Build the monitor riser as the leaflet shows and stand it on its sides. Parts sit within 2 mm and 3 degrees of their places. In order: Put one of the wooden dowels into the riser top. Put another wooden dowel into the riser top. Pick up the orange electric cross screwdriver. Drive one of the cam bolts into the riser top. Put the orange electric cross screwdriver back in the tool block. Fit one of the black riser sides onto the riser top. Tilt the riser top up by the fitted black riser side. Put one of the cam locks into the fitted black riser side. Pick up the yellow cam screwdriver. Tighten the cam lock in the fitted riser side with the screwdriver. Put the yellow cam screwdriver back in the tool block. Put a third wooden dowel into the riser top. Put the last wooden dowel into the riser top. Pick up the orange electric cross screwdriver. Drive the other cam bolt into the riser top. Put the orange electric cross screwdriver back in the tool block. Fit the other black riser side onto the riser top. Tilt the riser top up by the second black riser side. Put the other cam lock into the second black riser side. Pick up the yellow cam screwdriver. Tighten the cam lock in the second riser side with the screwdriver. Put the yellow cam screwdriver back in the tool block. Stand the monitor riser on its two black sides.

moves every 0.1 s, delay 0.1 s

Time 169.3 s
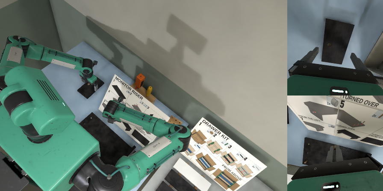C560 R493817382504599514597500474006e568733332 L452834451500600500581500442110e370736439

R449516517e459522532
R449516517e457521529
R450516516e455520526
R452518515e455520522
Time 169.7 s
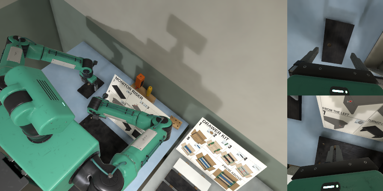C560 R474823389504599514597500474006e554740341 L452833451500600500581500442110e370736439

R468522510e467518512
R485524504e480515503
R497516500
hold
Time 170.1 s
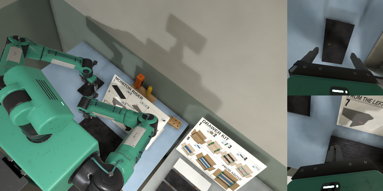C560 R462833392504599514597500474006e539748347 L452833451500600500581500442110e370736439

hold
hold
R499503499
R500507498
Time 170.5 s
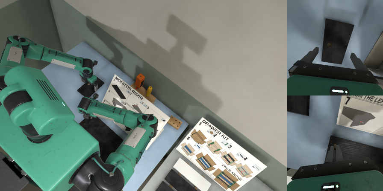C560 R462834392504599514597500474006e539749347 L452834451500600500581500442110e370736439

R500508497
R500505498
R500503498
R500503499
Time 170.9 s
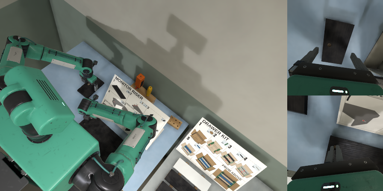C560 R462836392504599514597500474006e538750346 L452833451500600500581500442110e370736439

R500504499
R500503499
hold
hold
R500503499
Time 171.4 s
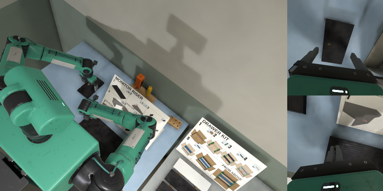C560 R462838392504599514597500474006e538751346 L452833451500600500581500442110e370736439

R500505499
R500507498
R500508498
R500509498
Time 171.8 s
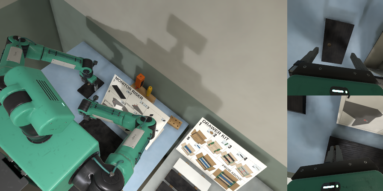C560 R462838392504599514597500474006e538751345 L452833451500600500581500442110e370736439

R500510498
hold
hold
hold
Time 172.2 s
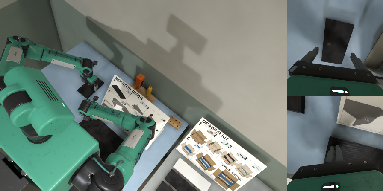C560 R462840392504599515597500474006e537752345 L452834451500600500581500442110e370736439

hold
R500502498
R500498498500500500512
hold
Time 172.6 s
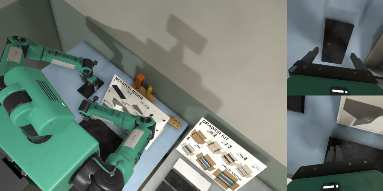C560 R462840392504599514597500474006e537752345 L452834451500600500581500442110e370736439

hold
hold
R500495499
R502476500e507486506
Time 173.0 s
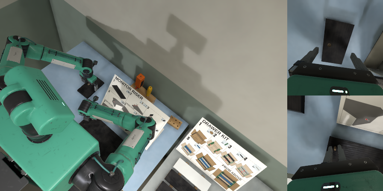C560 R462840392504599515597500474018e537752345 L452833451500600500581500442110e370736439

R505456502500500500540e513476509
R511447507499502500540e518472507
R517448510499503501540e520472504
R520449512499503501524e520472503
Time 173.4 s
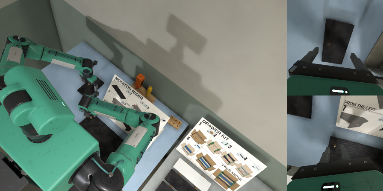C560 R464825394504599514596500473046e542744348 L452833451500600500581500442110e370736439

R520450513499504501500e518472502
R520450513499504501500e516472502
R520450513499504501500e515472501
R520451513499503500500e514473501
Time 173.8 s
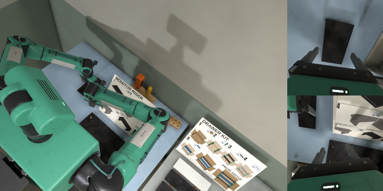C560 R473804400503599513595501468070e551732348 L452833451500600500581500442110e370736439

R521451513499504500500e512473501
R524453515499504501500e512474499
R527455517498505501500
R532462520498506501500
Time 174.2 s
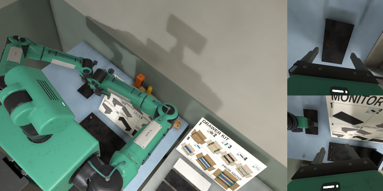C560 R482783407503599511593502463070e557720348 L452833451500600500581500442110e370736439

R536470523498506501500
R540481527498507501500
R543490529498508501500
R544499530498508501500e501497499
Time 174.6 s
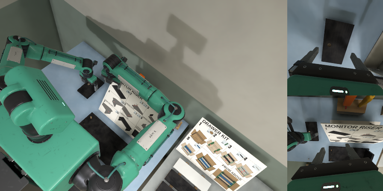C560 R496770417502600507589502454070e560713347 L452833451500600500581500442110e370736439

R545505530498508501500e497497503
R544509529499508501500
R543512528499508501500
R543516528498508500500
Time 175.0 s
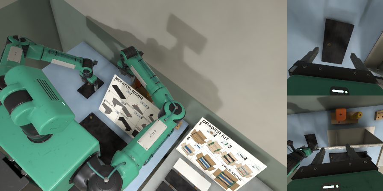C560 R515772431501600504583501444070e560712348 L452834451500600500581500442110e370736439

R541518528498507500500
R535522524499506500500
R527524518500505500500
R515517509
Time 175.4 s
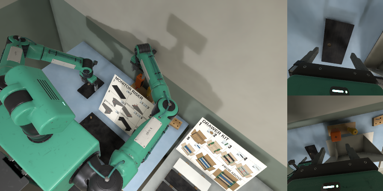C560 R533781445500600500576500435070e550717354 L452834451500600500581500442110e370736439

R505506502
hold
hold
hold
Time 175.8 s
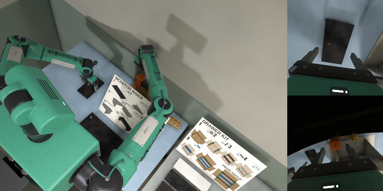C560 R536784446500600500575500434070e549718354 L452833451500600500581500442110e370736439

hold
R500504498
R500509498
R500512497500499500500e494504503
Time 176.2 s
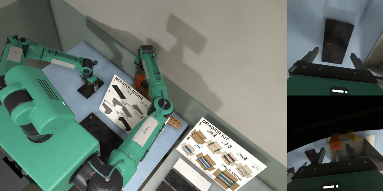C560 R536786447500600500575500434070e549719354 L452834451500600500581500442110e370736439

R500515498
R500527498500499500500
R499541498
R499543498
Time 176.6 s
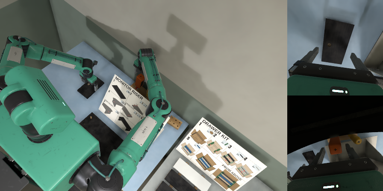C560 R536796446500600500576500435070e545724355 L452833451500600500581500442110e370736439

R500536498
R500521498
hold
hold
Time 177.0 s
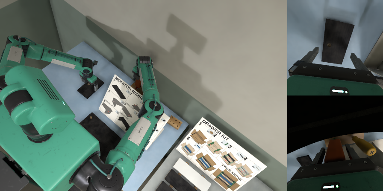C560 R536809446500600500576500435070e540729356 L452834451500600500581500442110e370736439

R500498498500500500460
R500498498500500500460
R499498498501500500460
R500499498501500500460
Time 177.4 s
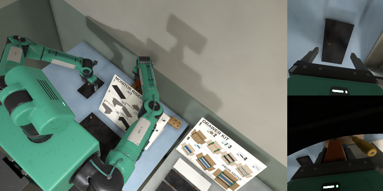C560 R536809446500600500576500435045e540729356 L452833451500600500581500442110e370736439

R500499498500500500490
R500499498500500500490
R500499498500500500490
hold
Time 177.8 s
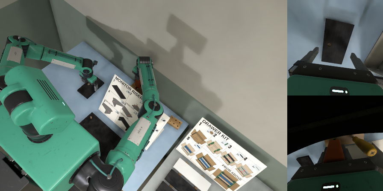C560 R536809446500600500576500435042e540729356 L452834451500600500581500442110e370736439

hold
hold
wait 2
R500499497
hold
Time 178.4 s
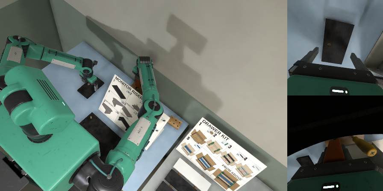C560 R536809446500600500576500435042e540729356 L452834451500600500581500442110e370736439

R500499496
hold
hold
hold
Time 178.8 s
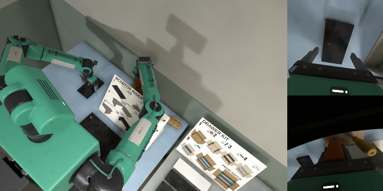C560 R536809446500600500576500435042e541730355 L452834451500600500581500442110e370736439

R500475497e506486502
R500451497e516474498
R501438495e520469497
R502442490
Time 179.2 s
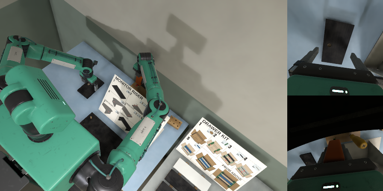C560 R536797446500600500576500435042e546724355 L452834451500600500581500442110e370736439

R508452474
R513464459500500500500
R517474449
R519478447500500500500e541491458
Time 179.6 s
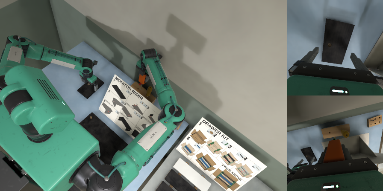C560 R541778431500600500576500435042e566715341 L452834451500600500581500442110e370736439

R523481448e536491458
R528485452e531494458
R536490455e528495457
R542496460e523497460
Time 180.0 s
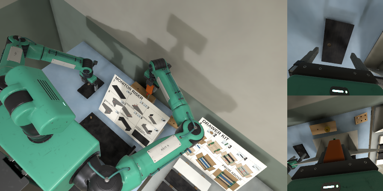C560 R551773414500600501576500435042e578713327 L452833451500600500581500442110e370736439

R547503468500500500500e517501466
R550510475e512503472
R551518483e507506480
R551522489e503508488
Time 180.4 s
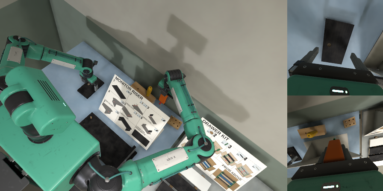C560 R571777402500600500576500435042e587713311 L452833451500600500581500442110e370736439

R549525493e500509494
R546526495
R537528496
R525527497
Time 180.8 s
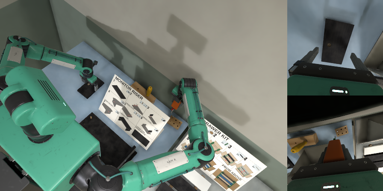C560 R592788400500600500576500435042e588716308 L452834451500600500581500442110e370736439

R512515498
R503504499
hold
hold
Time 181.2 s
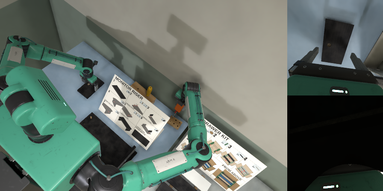C560 R597795400501600500576500435042e586720308 L452833451500600500581500442110e370736439

hold
hold
R499497500
R498497500
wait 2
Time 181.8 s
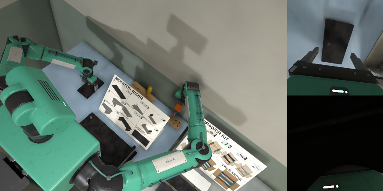C560 R597795400501600500576500435042e586720309 L452833451500600500581500442110e370736439

hold
R500504499
R500509499
R499509499
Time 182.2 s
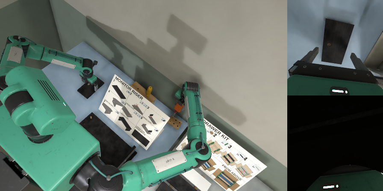C560 R597796400500600500576500435042e586720309 L452833451500600500581500442110e370736439

R499506499
R499504499
R499504498
hold
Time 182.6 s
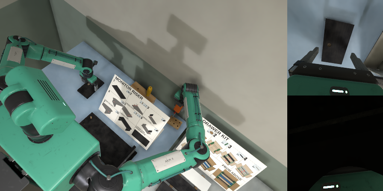C560 R597799400501600500576500435042e585722309 L452833451500600500581500442110e370736439

R499503498
hold
hold
hold
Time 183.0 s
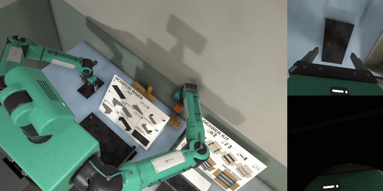C560 R597799400501600501576500435042e585722309 L452833451500600500581500442110e370736439

hold
hold
hold
hold
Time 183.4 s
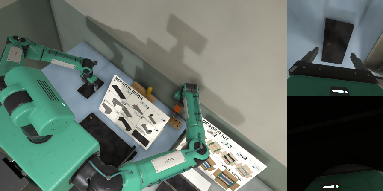C560 R597799400501600501576500435042e585722309 L452833451500600500581500442110e370736439

hold
hold
hold
hold
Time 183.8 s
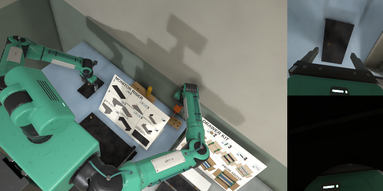C560 R597799400501600501576500435042e585722309 L452833451500600500581500442110e370736439

R499496498
R500488498
R500472499e503487500
R499458498e505481498
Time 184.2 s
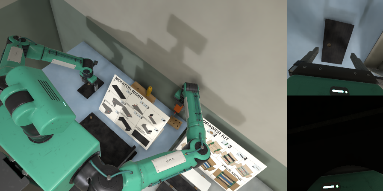C560 R597796400501600500576500435042e586722309 L452834451500600500581500442110e370736439

R497448497e506477496
R496446495e506475496
R496444495e505475496
R496444494e504476496
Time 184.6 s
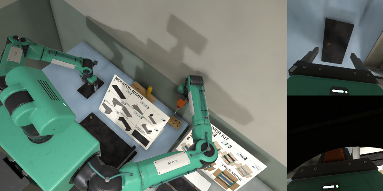C560 R596772399501600501576500435042e589710305 L452833451500600500581500442110e370736439

R495443494e503475496
R495443494
R495443494
R493444494
